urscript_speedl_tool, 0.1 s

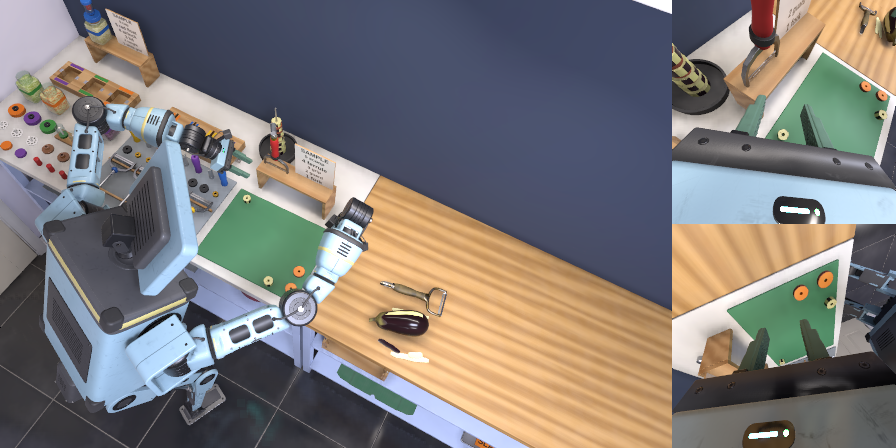R 52 1432 737, -37 93 4, -53 -18 -83, 44. L -225 1438 1012, 77 64 -5, -6 -1 -100, 50. Base. Camera 1612, 5 87 49, 100 -5 0

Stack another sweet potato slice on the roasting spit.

speedl(in_tool([0.000, 0.000, 0.000, 0.00, 0.00, 0.00]), a=5) # right
rq_move(153) # right
speedl(in_tool([0.025, 0.189, 0.139, -0.26, 0.01, 0.18]), a=5) # left
rq_move(140) # left
set_base([0.000, 0.000, 0.00])
